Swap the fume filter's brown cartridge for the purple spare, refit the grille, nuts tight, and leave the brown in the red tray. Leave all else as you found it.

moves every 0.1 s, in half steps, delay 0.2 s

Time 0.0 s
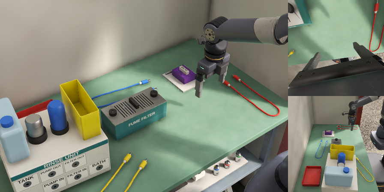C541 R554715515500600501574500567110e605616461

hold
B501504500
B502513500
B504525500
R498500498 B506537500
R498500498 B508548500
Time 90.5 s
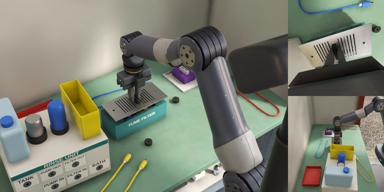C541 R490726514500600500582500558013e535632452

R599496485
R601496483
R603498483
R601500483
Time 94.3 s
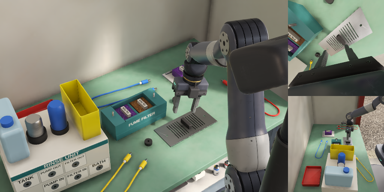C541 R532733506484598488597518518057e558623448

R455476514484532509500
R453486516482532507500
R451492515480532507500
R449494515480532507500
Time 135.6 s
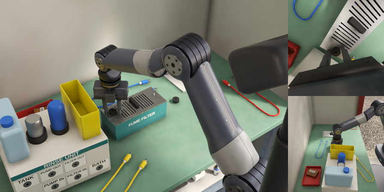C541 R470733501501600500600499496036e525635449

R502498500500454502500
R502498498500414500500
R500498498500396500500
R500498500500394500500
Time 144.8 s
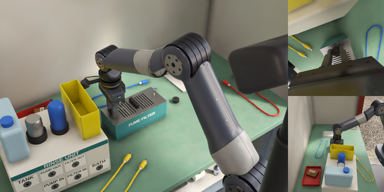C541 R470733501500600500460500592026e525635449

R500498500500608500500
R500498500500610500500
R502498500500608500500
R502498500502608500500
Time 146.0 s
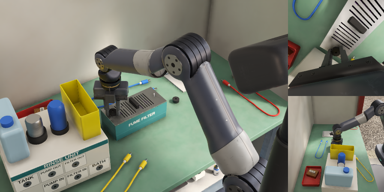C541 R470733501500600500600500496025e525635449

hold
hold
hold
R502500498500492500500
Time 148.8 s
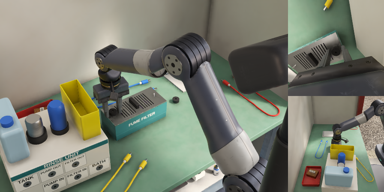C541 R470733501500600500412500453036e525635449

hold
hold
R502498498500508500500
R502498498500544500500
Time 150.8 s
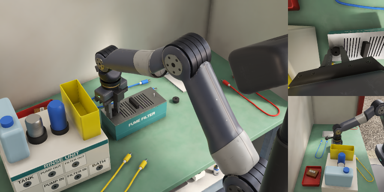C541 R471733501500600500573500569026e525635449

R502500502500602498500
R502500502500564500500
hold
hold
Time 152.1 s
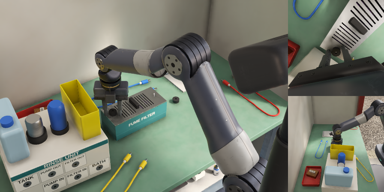C541 R470733501500600500600500503036e525635449

R502498500500392500500
R502498498500392502500
R500498498500392502500
R502498500500392500500
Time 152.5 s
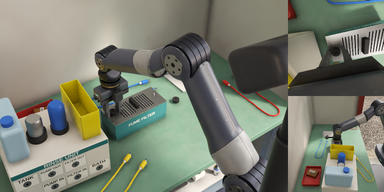C541 R470733501500600500569500572036e525635449

R502500500500392500500
R502500498500392500500
R502498498500392500500
R502498500500392500500
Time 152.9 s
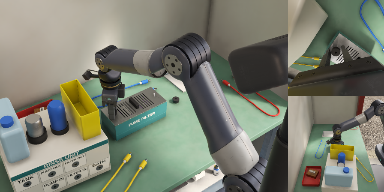C541 R470733501500600500495500600036e525635449

R502498500498394500500
R502498498498392500500
R502498500500392502500
R502498500500392502500
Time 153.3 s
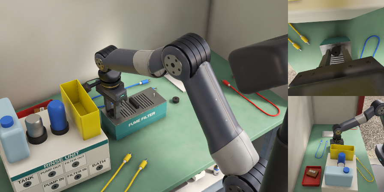C541 R470733501501600500424501565036e525635449

R502498500500392500500
R502498498500392500500
R502498498500418502500
R502498500500460502500
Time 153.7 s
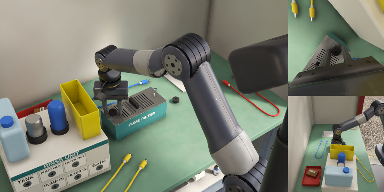C541 R470733501501600500401501489036e525635449

R502498500500490500500
hold
hold
R502500500500500500464
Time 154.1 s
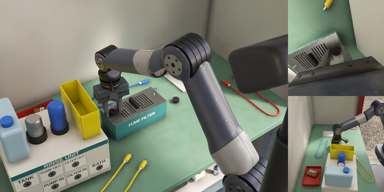C541 R471733501500600500412500453036e525635449

hold
hold
R502498498
hold
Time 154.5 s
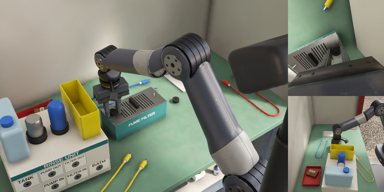C541 R470733501501600500412500453027e525635449

hold
R502498498500526500500
R502498500500568500500
R502498500500598500500
R502498498500606500500
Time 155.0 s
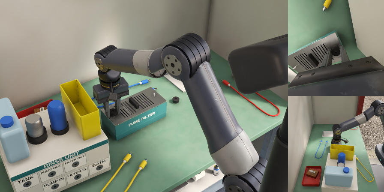C541 R470733501501600500408500460027e525635449

R502498498500608500500
R502498498500606498500
R502498500500608498500
R502498500500610498500
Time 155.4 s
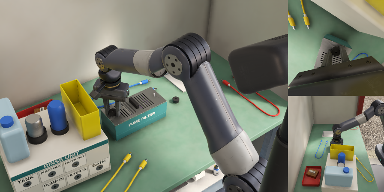C541 R470733501500600499406500535027e525635449

R500498500500608498500
R500498500500608498500
R500498500500608498500
R500498500500608498500
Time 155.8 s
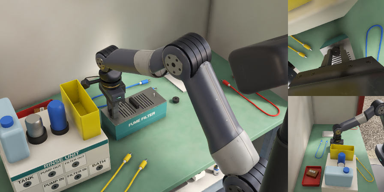C541 R471733501499600500461500592027e525635449

R500498500500608498500
R500498500500610500500
R500498500500606500500
R500498500502606500500
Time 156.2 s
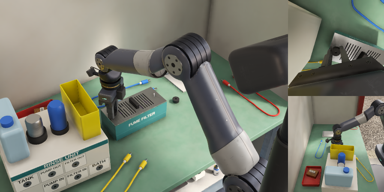C541 R471733501500600500540500591027e525635449

R500498500502608500500
R502498502502608498500
R502498502500584498500
R502498502500542498500
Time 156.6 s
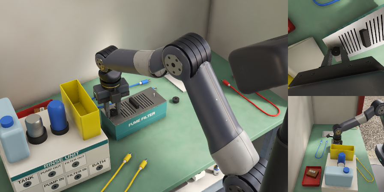C541 R470733501500600500594500534027e525635449

hold
hold
R502498502502498500510
R502498502502498500509
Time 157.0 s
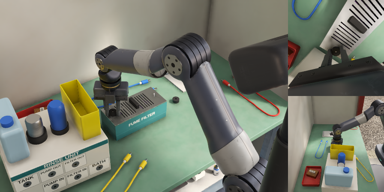C541 R470733501500600500600500496027e525635449

hold
R502500498500500498500
R502500498500492498500
R502498498500454500500
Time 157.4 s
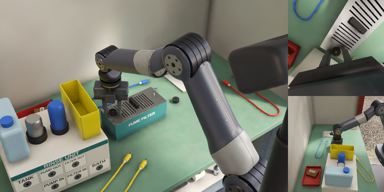C541 R470733501500600500600500496036e525635449

R502498500500414502500
R502498500500396502500
R502498500500392500500
R502498498500390500500
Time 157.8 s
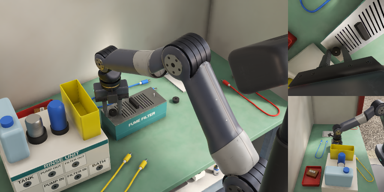C541 R470733501500600500596500529036e525635449

R502500498498392500500
R502498498500392500500
R502498500500392500500
R502498500500394500500
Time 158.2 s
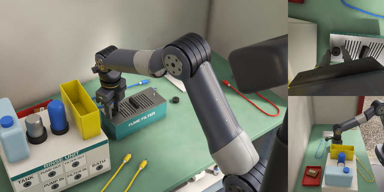C541 R470733501500600500545500589036e525635449

R502500500500392500500
R502498498500392500500
R500498498498392500500
R502498500498392502500
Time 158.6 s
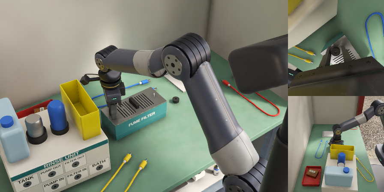C541 R470733501500600500466500594036e525635449

R502498500500394502500
R502498500500392502500
R502498498500390500500
R502498498500392500500
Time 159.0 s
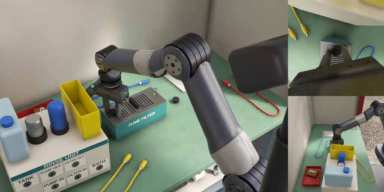C541 R470733501500600500408500540036e525635449

R502498498500400500500
R502498500500438500500
hold
hold
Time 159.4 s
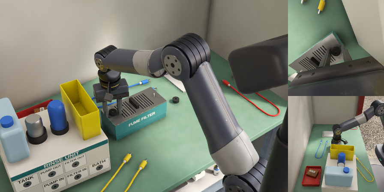C541 R470733501501600500408501462036e525635449

hold
R502498500500500502464
hold
hold
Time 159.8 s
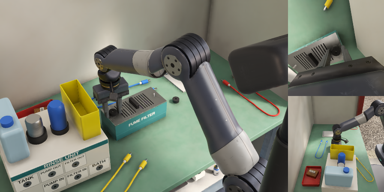C541 R470733501501600500412501453035e525635449

hold
R502500498500524500500
R502500498500568500500
R502500498500598498500
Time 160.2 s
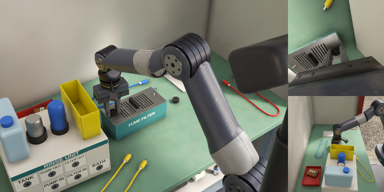C541 R470733501500600500411500455025e525635449

R502500498500606498500
R502500498500608498500
R502500500500608498500
R502500500500608498500
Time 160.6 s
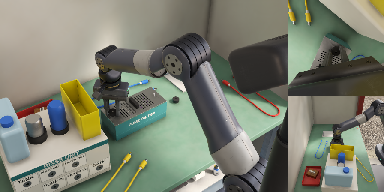C541 R470733501500600500403500525025e525635449

R502500500500606498500
R500500500500608498500
R500500500500610498500
R500500500500608498500
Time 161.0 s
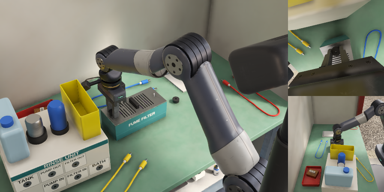C541 R471733501499600500452500588025e525635449

R500500500500608498500
R500500500500606498500
R500500500500606500500
R500500500500608500500
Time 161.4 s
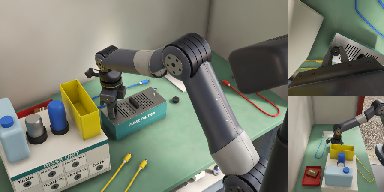C541 R471733501500600500530500595025e525635448

R500500500500610500500
R500500500500608500500
R502500502500608500500
R502500502500584500500
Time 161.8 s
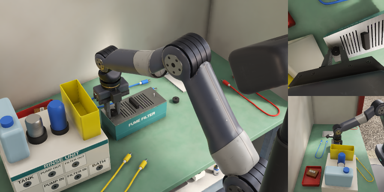C541 R470733501500600500590500543025e525635449

R502500502500540498500
hold
hold
R502500502502500500511
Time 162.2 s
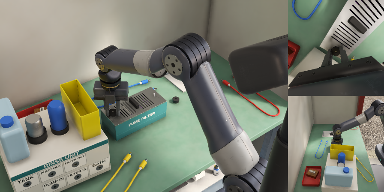C541 R470733501500600500600500496025e525635449

hold
hold
R502500498500498498500
R502498498500492500500
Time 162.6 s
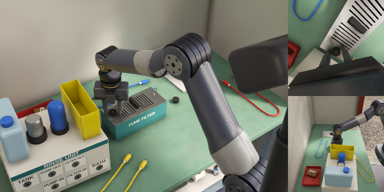C541 R470733501500600500600500496036e525635449

R500498500500460500500
R502498500500426500500
R502498498500412500500
R502498498500410500500
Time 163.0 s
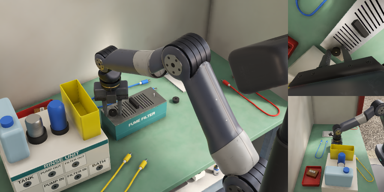C541 R470733501500600500599500517036e525635449

R502498500500406500500
R502498500498408500500
R502498500498408500500
R502500498500406502500
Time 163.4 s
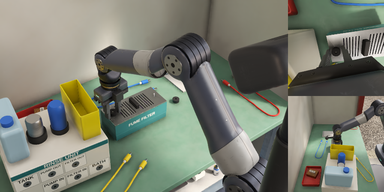C541 R470733501500600500565500576036e525635449

R502498498500408502500
R502498500500410500500
R502498500500408500500
R502498498500414500500
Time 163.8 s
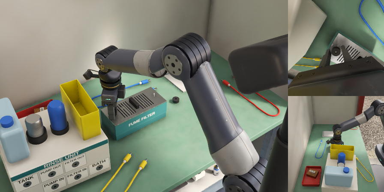C541 R470733501500600500501500600036e525635449

R502498498500446500500
hold
R502498500500498500500
hold
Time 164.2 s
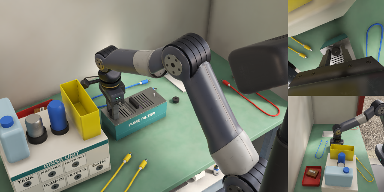C541 R470733501500600500453500588036e525635449

R502498500500500500464
hold
hold
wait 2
R500500500
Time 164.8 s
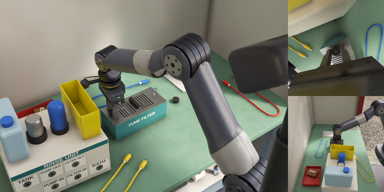C541 R471733501500600500453500588028e525635449

R500500500500506502500
R500500500500532502500
R500500500500558500500
R500500500500570500500
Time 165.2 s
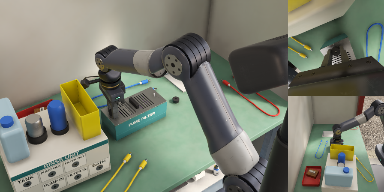C541 R471733501500600500457500591026e525635449

R500500500500574500500
R500500500502576500500
R500500500502576500500
R500500500500578500500
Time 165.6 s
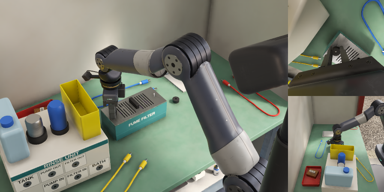C541 R471733501500600500508500600026e525635449

R500500500500580498500
R500500500502572498500
R500500500502558500500
R500500500502536500500
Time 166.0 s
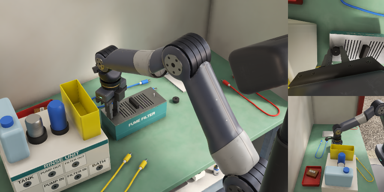C541 R471733501500600500561500579026e525635449

R500500500500516500500
hold
hold
R500500500500504500516
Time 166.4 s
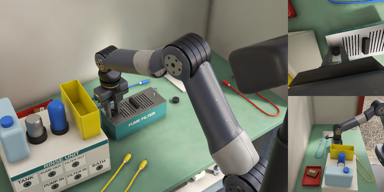C541 R470733501500600500576500566026e525635449

hold
hold
R502498500
hold
hold
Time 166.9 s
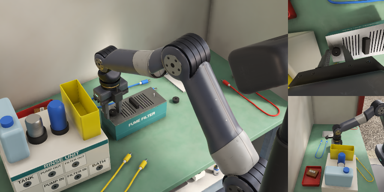C541 R470733501500600500576500564042e525635449

R502488500500498500500
R502468498500494500500
R512456505502488502500
R529458518500482502500
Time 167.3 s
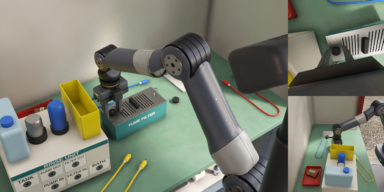C541 R470731501501600500576500565042e525635449

R550474533500480500500
R570490548500480500500
R583498554500480500500
R587502559500480500500
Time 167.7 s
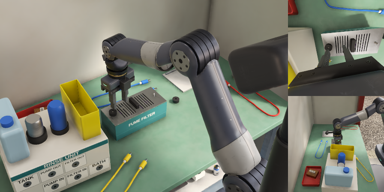C541 R478724506500600500566500575042e530632448

R587502559500478500500
R585502556500480500500
R587500557500480500500
R587500559500480498500
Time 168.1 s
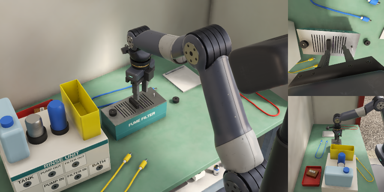C541 R497725519499600500554501584042e537631453

R585502558502480498500
R585504556502478500500
R579518552500478500500
R568544546500480500500
